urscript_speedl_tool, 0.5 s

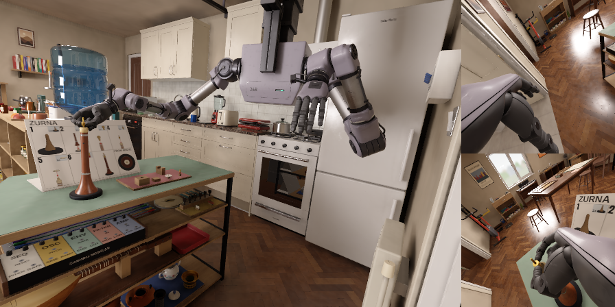R -532 107 829, 20 52 -83, -97 22 -9, 1, tips 15 34 108, 22 56 110, 5 45 66, -12 42 58, -27 39 53. L 209 36 658, 0 100 0, 46 0 89, 96, tips 15 12 123, 26 -105 124, 5 -106 125, -16 -106 122, -40 -102 103. Base. Camera 377, 2 20 98, 100 -8 0

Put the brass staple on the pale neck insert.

speedl(in_tool([-0.007, 0.002, 0.005, 0.00, 0.00, 0.00]), a=5) # right
rq_move(255) # right
set_thumb([0.000, 0.000, 0.000]) # right
set_index([0.000, 0.000, 0.000]) # right
set_middle([0.000, 0.000, 0.000]) # right
set_ring([0.000, 0.000, 0.000]) # right
set_little([0.000, 0.000, 0.000]) # right
speedl(in_tool([0.000, 0.000, 0.000, 0.00, 0.00, 0.00]), a=5) # left
rq_move(0) # left
set_thumb([0.000, 0.000, 0.000]) # left
set_index([0.000, 0.000, 0.000]) # left
set_middle([0.000, 0.000, 0.000]) # left
set_ring([0.000, 0.000, 0.000]) # left
set_little([0.000, 0.000, 0.000]) # left
set_base([0.000, 0.000, 0.000])
